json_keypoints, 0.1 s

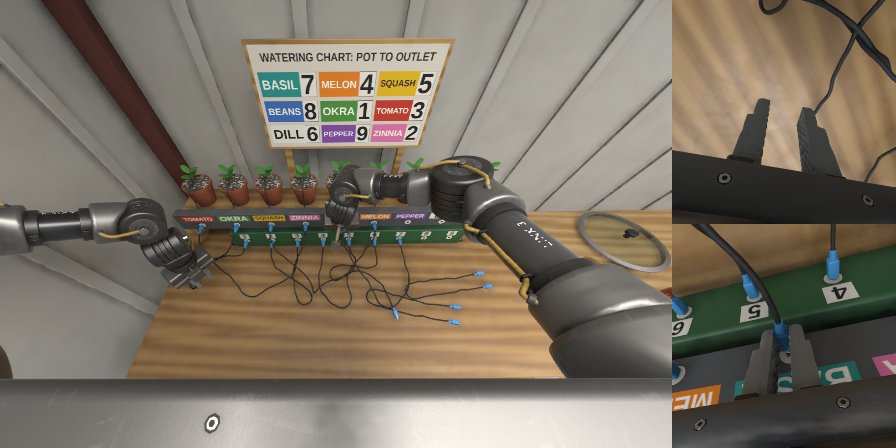R 604 -17 144, 38 0 -92, -2 100 0, 12. L 417 408 132, 7 8 -99, 78 -63 0, 27. Base. Head 0 52. Camera 125 0 780, 62 0 -79, 0 -100 0
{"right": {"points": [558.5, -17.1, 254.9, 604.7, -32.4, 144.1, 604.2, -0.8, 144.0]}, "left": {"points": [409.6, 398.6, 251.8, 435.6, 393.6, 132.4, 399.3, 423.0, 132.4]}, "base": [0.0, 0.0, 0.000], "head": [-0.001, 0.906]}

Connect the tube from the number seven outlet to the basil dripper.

{"right": {"points": [570.3, -16.8, 254.6, 616.7, -26.4, 143.9, 616.4, -6.4, 143.9]}, "left": {"points": [409.6, 398.7, 251.8, 435.6, 393.7, 132.4, 399.4, 423.1, 132.4]}, "base": [0.1, 0.0, 0.000]}
